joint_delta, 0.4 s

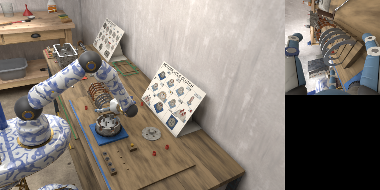R joints 16 48 -5 104 64 81 41, 490 73 103, 0 92 -40, -28 -38 -88, 142, tips 0 -88 143, 76 44 143, -77 44 143. Torso joints 534. Base. Camera -36 -923 919, 51 66 -56, 82 -57 7

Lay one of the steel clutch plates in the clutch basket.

R496498502505504494499500t500499500i500500500m500500500 B500500500
